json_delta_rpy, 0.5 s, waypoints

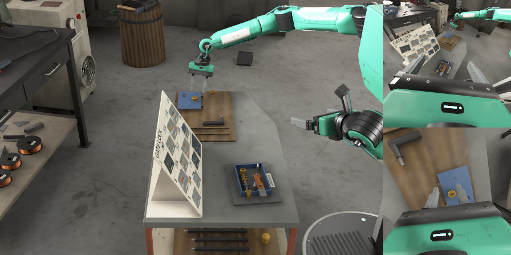R 677 -552 97, 21 21 -95, 95 -29 15, 44. L 498 283 449, 25 -89 -37, -97 -26 -4, 110. Base. Camera 996 1310 1152, -13 -82 -56, -99 16 -1

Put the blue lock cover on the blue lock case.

{"right": {"position": {"x": 7.8, "y": -42.9, "z": -33.3}, "rotation": {"roll": 1.5, "pitch": 8.0, "yaw": -1.4}}, "left": {"position": {"x": -0.4, "y": 0.1, "z": 0.1}, "rotation": {"roll": -0.1, "pitch": -0.1, "yaw": 0.0}}}
